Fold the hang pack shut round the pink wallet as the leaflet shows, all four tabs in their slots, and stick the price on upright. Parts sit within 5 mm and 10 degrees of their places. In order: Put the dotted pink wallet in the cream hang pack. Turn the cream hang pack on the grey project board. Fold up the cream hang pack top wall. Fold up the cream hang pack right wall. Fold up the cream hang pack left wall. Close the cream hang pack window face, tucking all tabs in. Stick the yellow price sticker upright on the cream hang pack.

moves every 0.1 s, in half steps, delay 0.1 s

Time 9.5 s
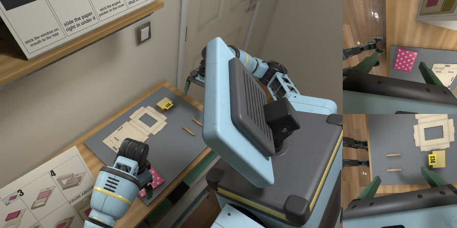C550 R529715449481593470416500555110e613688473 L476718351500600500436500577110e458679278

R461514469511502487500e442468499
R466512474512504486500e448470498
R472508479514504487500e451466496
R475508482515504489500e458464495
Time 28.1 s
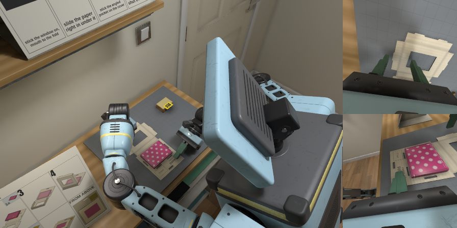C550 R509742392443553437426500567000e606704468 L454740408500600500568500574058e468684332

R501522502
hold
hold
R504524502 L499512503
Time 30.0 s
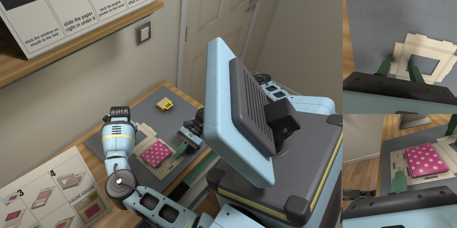C550 R509742392442551436426500567000e607704468 L454745408499600500568500574045e469687333

L502484499518500519500e475488457
R501524502 L503482498519500521500
L503484498516500516500
L503488498514502512500
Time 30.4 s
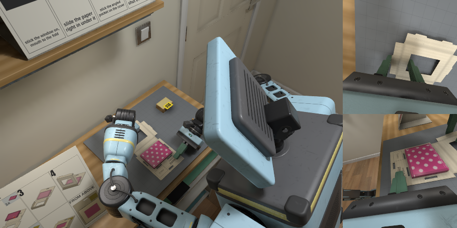C550 R509742392442551436426500567000e607704468 L454743408487599510567501574045e465685326

L503486498513502514500
L505486497513502514500
L505488497513502514500
L505488497514502512500
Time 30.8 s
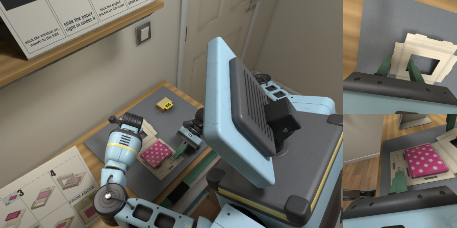C550 R509742392442551436426500567000e607704468 L454740407476595521567501574045e462685319

L507486496514502512500
L508484493517500518500e490496471
L509482492520500523500e490492471
L511480491524502525500
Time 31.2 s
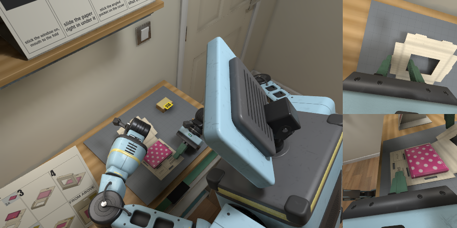C550 R509742392442551436426500567000e607704468 L455737407464588532567501574045e461685314

L513480490524502525500
L515482489524502525500
L515484489524502525500
L516486488523500524500
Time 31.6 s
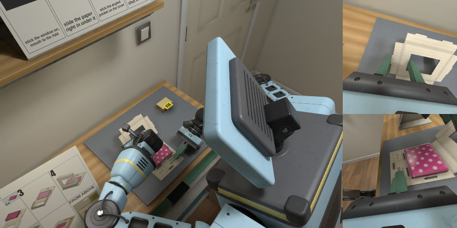C550 R509742392442551436426500567000e607704468 L457732404446569549567501574045e459687306

L515488489519500521500
L505500497504500502500e499498498
L491510508485500483500
L485514514476500475500
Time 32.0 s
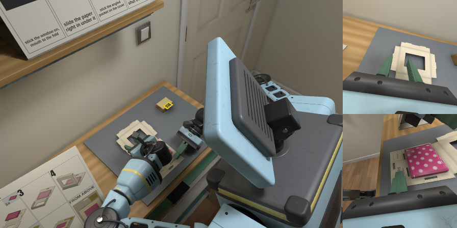C550 R509742392442551437426499567000e607704468 L460731403440558555567500574039e459689304

L488514512478500478500
L494508506
hold
hold
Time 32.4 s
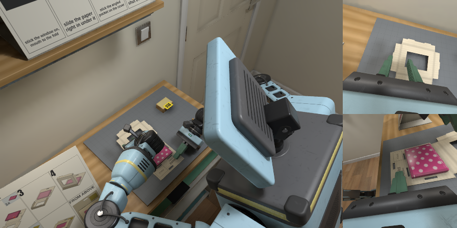C550 R509742392442551436426500567000e607704468 L458733405449573546567501574039e459686308

L496506505493500492500
L492512507486500485500
L491512508485500483500
L492512507485500483519
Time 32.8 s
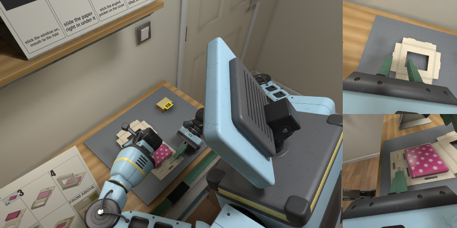C550 R509742392442551436426500567000e607704468 L457734405454579541567501574039e459685310

L496508505491500489500
hold
hold
hold
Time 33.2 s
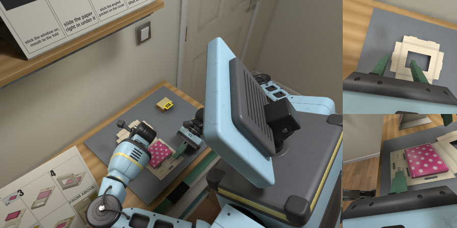C550 R509742392442551436426500567000e607704468 L456736406460584537567500574058e460685311

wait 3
L497504502
L495504503
L497502502
hold
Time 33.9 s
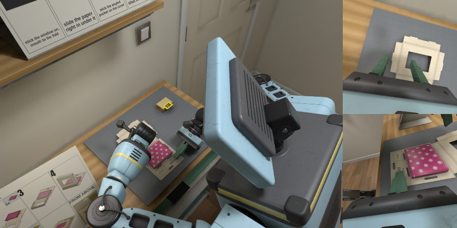C550 R509742392442551436426500567000e607704468 L456736406459584537567500574058e460685311

hold
L501494497
L505490497496504500497
L503490505488528503500
L501494518477554504500
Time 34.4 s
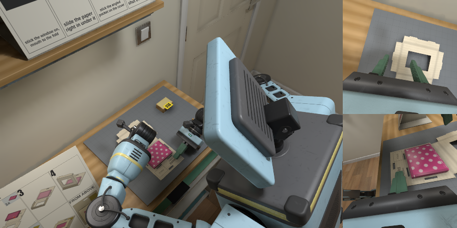C550 R509742392442551436426500567000e607704468 L456735406460584537568501573056e460684311

L498494529471566506500e504468523
L502494538471568506500e510468541
L502492543471568506500
L502496543471568506500
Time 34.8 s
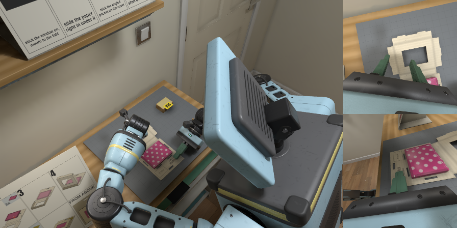C550 R509742392442551436426500567000e607705468 L457733412475591534594515529055e462678319

L500494544471570506500
L501494541471570506500
L500494539471568506500
L497498539471568506500
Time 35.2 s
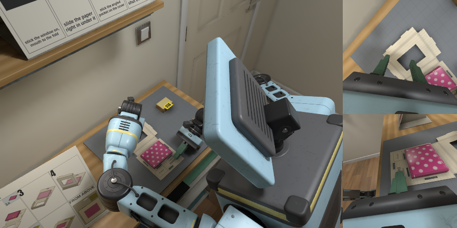C550 R509742392442551436426500567000e607705468 L457731421487596523595519476055e468676334

L494510534474566506500
L492520526476558507500
L494518513486534504500
hold
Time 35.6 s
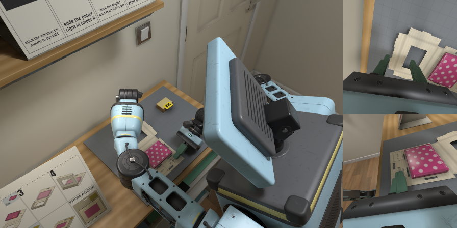C550 R509742392442551436426500567000e606705468 L457733427491599510576514437055e477676346

hold
hold
L496520505494500494500
L495538507488500488500
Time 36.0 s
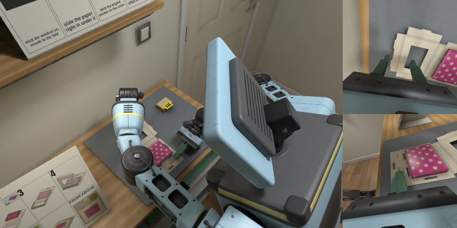C550 R509742392442551436426500567000e607704468 L457734427491599509573513433055e479677347

L497546506488500488500
L498542504491500493500
L497530502
hold
